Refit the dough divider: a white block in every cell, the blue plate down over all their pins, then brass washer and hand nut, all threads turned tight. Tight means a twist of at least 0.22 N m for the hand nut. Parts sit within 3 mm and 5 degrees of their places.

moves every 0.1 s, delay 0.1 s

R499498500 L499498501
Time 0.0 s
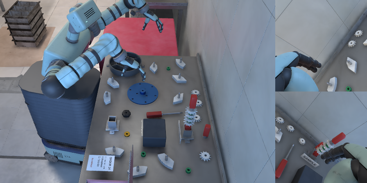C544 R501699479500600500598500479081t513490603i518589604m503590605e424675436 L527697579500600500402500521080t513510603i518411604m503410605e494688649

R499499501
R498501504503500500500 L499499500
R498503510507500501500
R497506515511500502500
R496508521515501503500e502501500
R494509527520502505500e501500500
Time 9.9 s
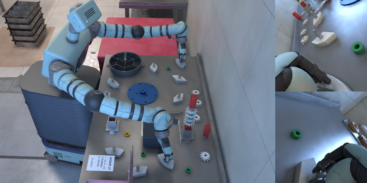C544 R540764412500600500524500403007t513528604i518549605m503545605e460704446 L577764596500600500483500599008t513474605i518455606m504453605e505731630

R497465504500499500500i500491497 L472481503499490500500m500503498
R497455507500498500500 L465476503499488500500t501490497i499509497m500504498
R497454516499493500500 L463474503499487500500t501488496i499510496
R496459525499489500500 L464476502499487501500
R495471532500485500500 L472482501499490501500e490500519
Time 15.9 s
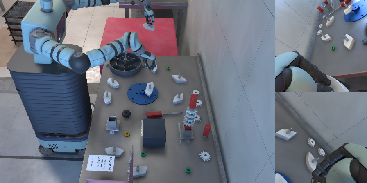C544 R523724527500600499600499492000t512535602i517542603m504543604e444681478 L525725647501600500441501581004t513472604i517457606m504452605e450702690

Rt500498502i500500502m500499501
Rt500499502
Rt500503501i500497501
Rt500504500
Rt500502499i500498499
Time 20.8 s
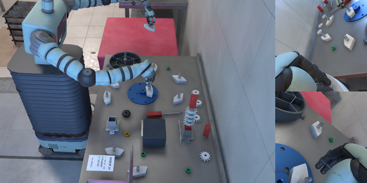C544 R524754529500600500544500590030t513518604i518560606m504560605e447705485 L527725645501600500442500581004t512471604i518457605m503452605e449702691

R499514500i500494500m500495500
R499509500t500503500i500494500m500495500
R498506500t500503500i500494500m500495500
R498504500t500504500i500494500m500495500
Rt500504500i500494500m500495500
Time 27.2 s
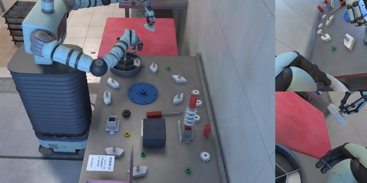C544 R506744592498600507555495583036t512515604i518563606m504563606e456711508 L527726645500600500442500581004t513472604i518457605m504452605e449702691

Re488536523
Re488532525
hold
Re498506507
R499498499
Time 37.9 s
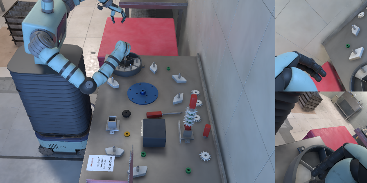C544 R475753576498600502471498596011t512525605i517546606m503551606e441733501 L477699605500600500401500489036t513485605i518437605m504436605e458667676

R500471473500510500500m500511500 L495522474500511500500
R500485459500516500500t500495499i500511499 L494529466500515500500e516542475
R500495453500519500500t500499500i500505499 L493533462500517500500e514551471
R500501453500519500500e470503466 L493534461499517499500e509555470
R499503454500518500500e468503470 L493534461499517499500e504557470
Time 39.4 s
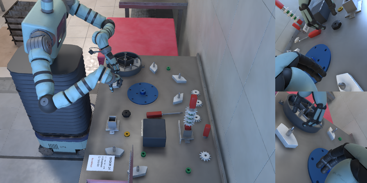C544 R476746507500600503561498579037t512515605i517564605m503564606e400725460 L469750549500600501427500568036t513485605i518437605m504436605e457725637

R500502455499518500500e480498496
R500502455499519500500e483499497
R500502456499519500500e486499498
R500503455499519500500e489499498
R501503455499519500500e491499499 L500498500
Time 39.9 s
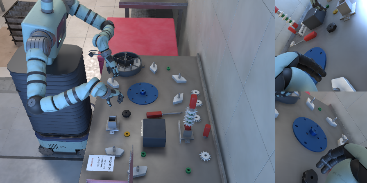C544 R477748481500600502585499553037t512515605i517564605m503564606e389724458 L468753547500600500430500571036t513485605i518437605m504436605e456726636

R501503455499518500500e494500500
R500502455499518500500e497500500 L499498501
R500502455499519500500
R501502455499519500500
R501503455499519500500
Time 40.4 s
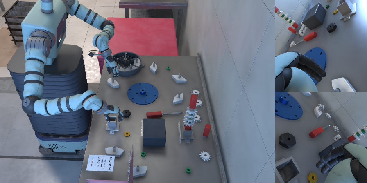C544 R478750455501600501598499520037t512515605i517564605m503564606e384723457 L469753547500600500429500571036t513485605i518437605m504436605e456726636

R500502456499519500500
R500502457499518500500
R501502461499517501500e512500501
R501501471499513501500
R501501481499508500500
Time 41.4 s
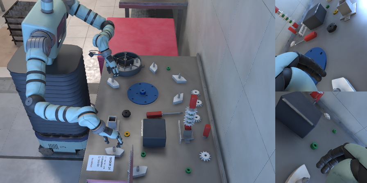C544 R478753425500600500597500478037t512515605i517564605m503564606e389720456 L469753547500600500429500571036t513485605i518437605m504436605e456726636

hold
R499498502
R500498503 L499498502
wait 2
L499499501
hold
R499501500t500507500i500495500m500494500 L499502501500501500500t500494500i500505500m500505500
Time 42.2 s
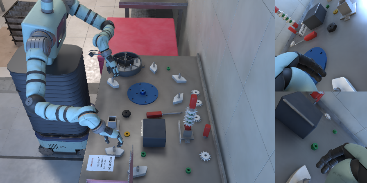C544 R479753425500600500597500478037t512515605i517564605m503564606e389721456 L469753547500600500429500571036t513485605i518437605m504436605e456726636

R499507500 L499508501
R499513500t500507500i500495500m500494500 L499514501500501499500i500506500m500505500
R500516500499500499500t500506500i500495500m500494500 L499517501t500495500i500506500m499505500
R499515501t500505500i500495500m500494500 L500516501t500496500i500506500m499505500
R499511501t500505500i500495500m500494500 L499512501t500496500i500506500m500505500
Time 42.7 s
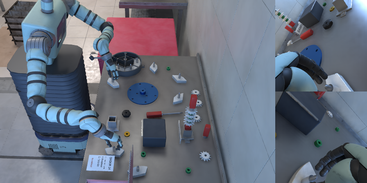C544 R479760425500600500597499478021t512523605i517558605m503556606e389724458 L469760547500600500431500572022t513478605i518444606m503443605e455729637

R499507501t500506499i500495500m500493499 L498507501t500496500i500506500m500505500
R499505501t500506499i500495500m500493499 L499505501t500496500i500506500m500505500
R499503501t500505500i500495500m500494500 L500503501t500495500i500506500m500505500
Rt500501500i500494500m500495500 Lt500495500i500506500m500506500
Rt501503499i500497499m501500499 L499499501t500500499i500501500m500506500
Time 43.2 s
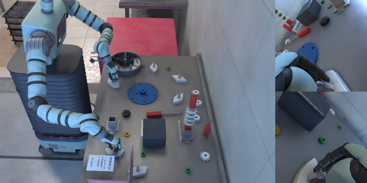C544 R479764425501600500597499478008t512529605i517551606m503547606e389726459 L469764547501600500431500572010t513474605i518451606m503450606e453732638

Rt501507497i500496498m501499498 Li500501499m500506500
Rt501512496i500494497m501499498 Lt500497499i500504498m500501499
R499493501m500498499 L499493501t501491498i500507498m500500499
R499482501t501509497i500494498 L499483502t501488498i499508498m500500499
R499468503t501506498i500495498 L500472509m500502499
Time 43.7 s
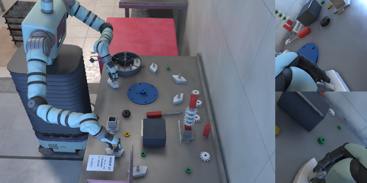C544 R479762424500600500597500478007t513530604i518551605m504547605e389726459 L469762547501600500431500572007t513473604i518453606m503453605e453731638

R498456508500499500500 L501463521500499500500e512483514
R497454518500496500500t501507498m500497499 L501463534t501490497i499509497m501504498e512482526
R497460533500491500500t501509497i499494498 L502469544500499500500t501489496i500510496
R496473545501487500500t501510497i499493498m500497499 L503475550500498500500t501487496i500511496
R496487552501486500500e494501500 L504478552
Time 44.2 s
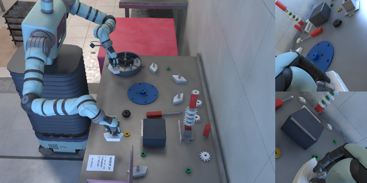C544 R478742435501600499599499487007t513529604i518550605m503547605e386716454 L470745563501600499429501571006t512472605i518454606m504453605e458724649

R496495555501485500500e496506502 L504479552501498501500i498509497m500504498
R495498555501484500500e498505502 L503479552501498501500t502487496
R495499555501484500500e500504502 L503479552501498500500
R495499556501485500500e503504502 L503479553501498500500
R496499557500485500500e507504501 L504479553500498500500
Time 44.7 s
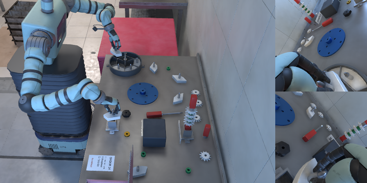C544 R476740464501600499599499515006t513530604i518551605m503547605e383717455 L472734591501600500427501568006t512472605i517453606m503453605e454716675

R496499556500484500500e510503501 L504480553500498501500
R496499556501484500500e513503502 L504484553501498501500
R496499556501484500500e517503503 L503490553501498500500
R495499556501484500500e521504504 L502506545
R495498556501484500500e525505505 L502526531500499500500
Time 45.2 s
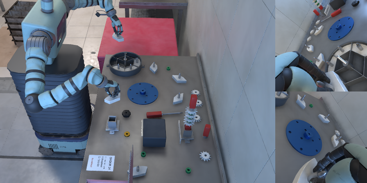C544 R474741495501600499590500543006t513530604i518551605m503547605e388719456 L474727619501600500425501566006t512472605i517453606m503453605e438707701

R496499556501485500500e529507507 L501534516
R497500556501485500500e532508510 L500528506
R497499556502484500500e535509513 L499517501
R496498555502484500500e537511517 L499506500
R495498556501484500500e539512521
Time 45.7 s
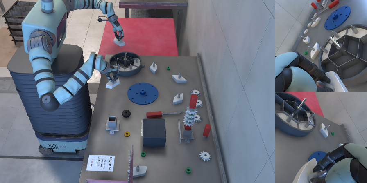C544 R472741525500600500574500567006t513530604i518551605m503547605e404722460 L474742626500600500424500566006t512472605i517453606m503453605e426716706

R496498556501484499500e539511526
R496499557501484499500e539511530
R496499557501484500500e539511534
R496498556501484500500e538510537
R496498556501485500500e536508540
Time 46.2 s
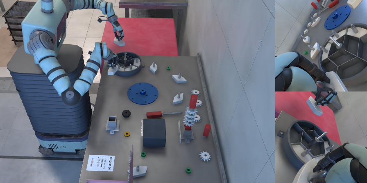C544 R470742556500600500551500586006t513530604i518551605m503547605e425727474 L475742626500600500424500565006t512472605i517453606m503453605e426716706

R495499556501485500500e532506543
R495499556501484499500e529505545
R495502554501485499500e523506546
R496507551501486500500e517508545
R497512539501489499500
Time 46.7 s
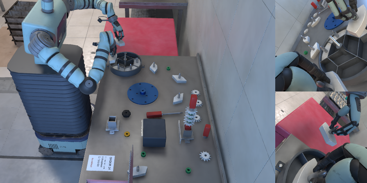C544 R468743585500600500525500597006t513530604i518551605m503547605e442730498 L475742626500600500424500565006t512472605i517453606m503453605e426716706

R497516520501494499500
R498512507
R498505501 Lt503488496i500510496
hold
hold
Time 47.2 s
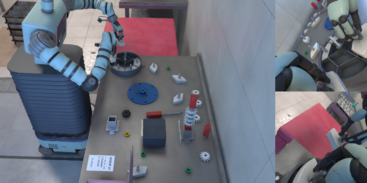C544 R467749593501600501517499598006t513530604i518551605m503547605e442735507 L474742626500600500424501565006t513472605i518454606m503453605e426716706

hold
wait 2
R499499498 L499498498
R499499497
R499498498
L498498499
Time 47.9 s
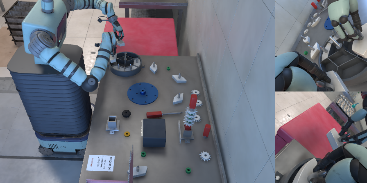C544 R467750593501600501517499598006t513530604i518551605m503547605e442735507 L475742626500600500424501565006t513472605i519454606m504453605e426716706

hold
R499499499 L499498499
R499505499500499499500
R498512499501499499500
R498515499
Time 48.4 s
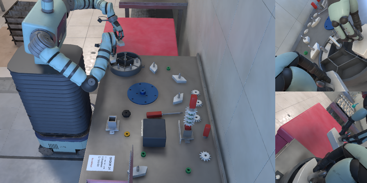C544 R467751593501600501517499599006t513530604i518551605m503547605e442735506 L475742625500600500424501565006t513472605i519454606m504453605e426716706

R499515499500500499500
R499514499
R499511500e491510503
R499509500e492508503
R499506499e496504501
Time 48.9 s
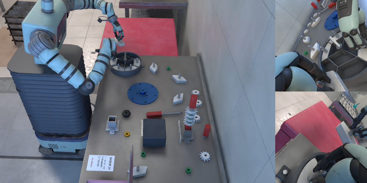C544 R467759593502600502516498599006t513530604i518551605m503547605e436741507 L475742625500600500424501565006t513472605i519454606m504453605e426716706

hold
hold
hold
Rt501507498i499494498
R499497500t500502499i500498499m500499499
R499493499t500499500i500501500m500501500
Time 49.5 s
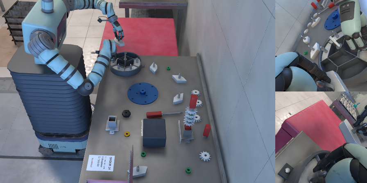C544 R467761593502600502516498599007t513530604i518551605m503547605e435742507 L475742625500600500424501565006t513472605i519454606m504453605e426716706

R498488499t500499500i500501500m500502500
R498481499t500499500i500502500m500502500
R499474499t500498500i500503500m500503500
R502466497500502500500t500494500i500506500m500508500
R506461493500505500500t500489500i500511500m500513500
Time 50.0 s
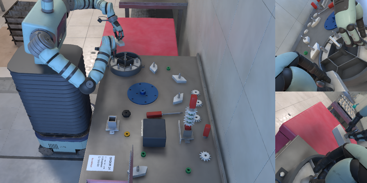C544 R467754593502600502516498599011t513528604i518553605m503549605e439738506 L474742625500600500424501565006t513472605i519454606m504453605e426716706

R513470485500510500500t500489500m500513500e511482492
R519482479500515501500i500506500e503490488
R521491476500518501500e499494486
R522497476500518500500e496497486
R522500476500518500500e495498488
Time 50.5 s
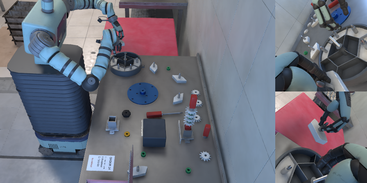C544 R475741585501600501538498593035t512516604i518563605m503564605e444729501 L475742625500600500424501565006t513472605i519454606m504453605e426716706

R522499476499518500500e496497489
R522499476499518500500e497497491
R522499476500518500500
R522500476500518501500
R522500476499518501500
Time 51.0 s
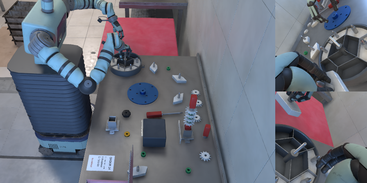C544 R488741572501600500567499574036t512516604i518563605m503564605e442728494 L474742625500600500424501565006t513472605i519454606m504453605e426716706

R521499477499517500500
R518499479500515499500
R514499484500512499500
R508499490500508500500
R503498495
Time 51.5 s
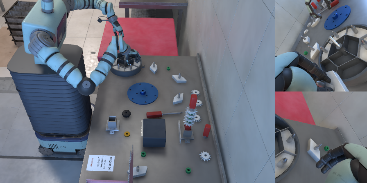C544 R500742560500600500586500551036t512516604i518563605m503564605e441725491 L475742625500600500424501565006t513472605i519454606m504453605e426716706

hold
hold
hold
B502497504
B507490516
B513479532
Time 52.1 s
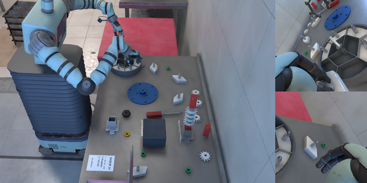C544 R501741559500600500587500549036t512516604i518563605m503564605e442725491 L474741626500600500424501565006t513472605i519454606m504453605e426716706

Lt503487496 B520469547
B525463557
R501500497 B528459564
B529459565
B527462560
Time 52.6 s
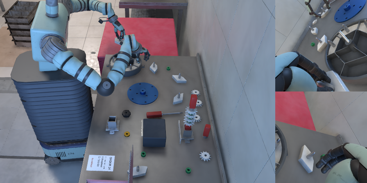C544 R515742567499600500577500564036t512516604i518563605m503564605e470725489 L477741627500600500413500550006t514472605i519454606m504453605e415716697

B523467552
B516475539
B509485523
hold
hold
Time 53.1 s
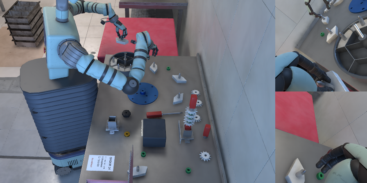C544 R528742577499600500564500576036t512516604i518563605m503564605e496725493 L479742629500600500406500534006t514472605i519454606m504453605e405716688

hold
hold
hold
hold
hold
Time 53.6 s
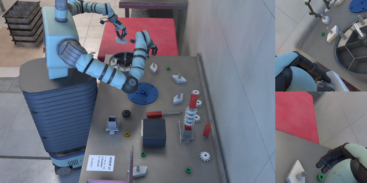C544 R527742577500600500565501576036t512516604i518563605m503564605e496725493 L479742630500600500406501534006t514472605i519454606m504454605e405716688

hold
hold
hold
R505500496500503500500 L505501492500502500500
R512502493500507500500 L512504484500504500500
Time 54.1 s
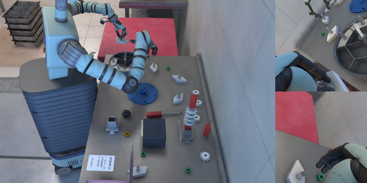C544 R527742577500600500565500576036t512516604i518563605m503564605e496725493 L479742630501600500406501534006t514472605i519454606m504454605e405716688

R519503490500512500500 L520507475500507500500
R524505487500515500500 L525510469500509500500
R527506485500517499500 L527511466500510499500
R528505485500518499500 L525510467500509499500
R528505485500518499500 L519507475500507499500e525513478
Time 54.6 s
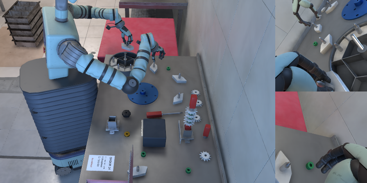C544 R538745572499600500581501559036t512516604i518563605m503564605e496725492 L490747616500600500412500547006t514472605i519454606m504454605e421724679

R528505485500518499500 L512503483500505499500e516510484
R528505486500518499500 L505501492
R529505486500518499500 L501499498
R528506486500518499500
R528506486500518500500
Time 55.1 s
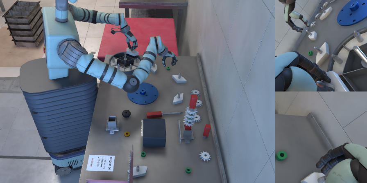C544 R555749564500600500596500528036t512516604i518563605m503564605e497724495 L497750609501600500416501554006t514472605i519454606m504454605e429728673

R527505487500517499500
R524505488500515499500
R518503490500512499500
R512501493500508499500
R505500497
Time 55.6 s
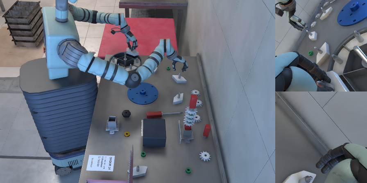C544 R569752557499600500600501498036t512515604i518563605m503564605e498722500 L497750609501600500415501553006t514472605i519454606m504454605e429728673

R500498500500501499500 Lt501488496i498510496
hold
hold
hold
hold
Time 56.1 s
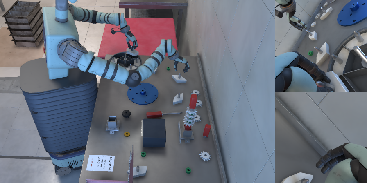C544 R571753556500600500600500495036t512515604i518563605m503564605e499722501 L497750609501600500415501553006t513472605i518454606m504454605e429728673

hold
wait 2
R499508500t500505500i500495500m500495500 L498504498501502499500
R499517501500500501500 L497510497502503498500
R499519500t500505500i500495500 L498514498
R499518499t500504500i500495500m500495500 L498515499
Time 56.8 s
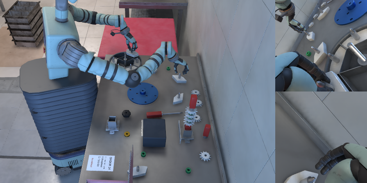C544 R571758557499600500600501495028t513519604i518559605m503560605e498723502 L496753608502600501417501556006t513472605i517454606m504454605e428729672

R498514499t500503500i500495500m500495500 L498514500501500500500
R498507500t500503500i500495500 L499511500
R499502500t500503500i500495500m500495500 L499508499
Rt500504500i500495500m500495500 L499505499
Ri500495500m500495500 L499502500
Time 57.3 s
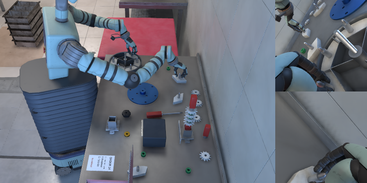C544 R571764557499600500600501495017t513523604i518553605m503554605e497725502 L496761608502600502417501556006t513472605i517454606m504454605e425733671

Rt500504500i500495500m500495500
Rt500504500i500495500m500495500
Rt500504500i500494500m500495500
Rt500499500i500499500m500495500 Lt500490497i500507497m500502499
Rt500504499i499497498m501499499 Lt500497499i500502499m500501499
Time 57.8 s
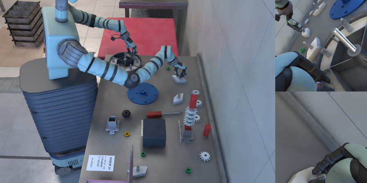C544 R571764557499600500600501495008t513526605i518547606m503547606e497725502 L496761608502600502417501556006t513472605i517454606m503454605e425734671

R498497499t501509498i499495498m501499499 L499497500t500501500i500499500m500499500
R498488500t501512496i499494497m501499498 L499493499t500501500i499499500m500499500
R497477501500498500500t501509497i500495498 L499487499t500502500i499498500m500498500
R488470504500493500500i500494498 L499480500t500502500i500498500m500497500
R478468508500488500500m500497499 L498476502t500505500i500493500m500493500
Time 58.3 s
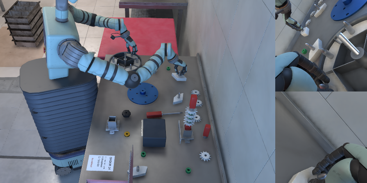C544 R570758557499600500600501498007t513528604i518547605m504548605e497724502 L496758608502600502417501556011t513475605i517451606m503452605e426732671

R471476511500484500500t501509498i499493498m500496499 L494479515499501501500t500510500i500488500m500488500
R467486512500482500500t501510497m500496498e497501487 L490485528499503502500t500511500i500486499m500487500
R466491513500481500500i499493497 L490490527499503502500t500507500i500490499
R466493514500481501500t501511497 L493493520e487495509
R467495513500481501500 L496496510e494500504
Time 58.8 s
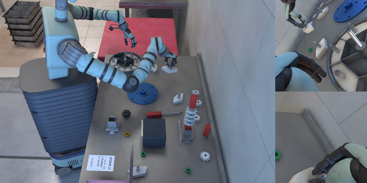C544 R554748564500600500596500529007t513528604i518546605m504547605e496725494 L493749618500600501419500558035t513485605i517437605m503437605e422724679

R467494513500481501500
R467494513500481501500 Lt500499500
R467493513500480501500
R466494513500480501500
R466494513500481501500
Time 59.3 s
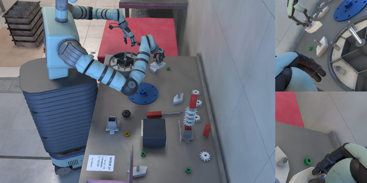C544 R536746571500600499579501562007t513528604i518547605m504548605e495726491 L492749620500600501419500558036t513485605i517436605m503436605e420724680

R466494513500481501500
R466494513500481501500
R467494513500481501500
R467494513500481500500
R466493513501481500500 L499498500499500500500
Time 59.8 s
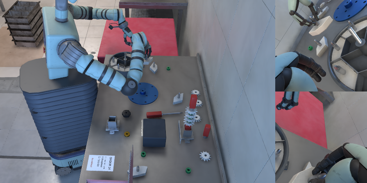C544 R518743578500600499552501585007t513528604i518547605m504548605e494727491 L492749620500600501419500558036t513485605i517436605m503436605e420724680

R467493513500480501500
R467494513500480501500
R467495513500481501500
R468499512500482500500e498506514
R472504511500484500500
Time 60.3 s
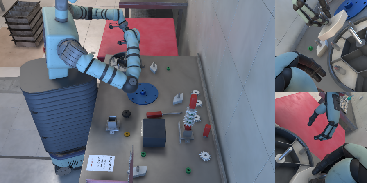C544 R500741585500600499517501598007t513528604i518546605m504548605e495726495 L492749620500600500419500558036t513485605i517436605m503436605e420724680

R482511507500490501500
R491515503500496501500
R497510500
R499502499
hold
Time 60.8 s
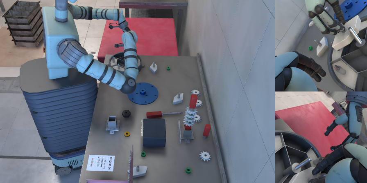C544 R493747588500600499505501600007t513528604i518546605m504548605e493731499 L492749620500600500419500558036t513485605i517436605m503436605e420724680

hold
hold
hold
R500499499
hold
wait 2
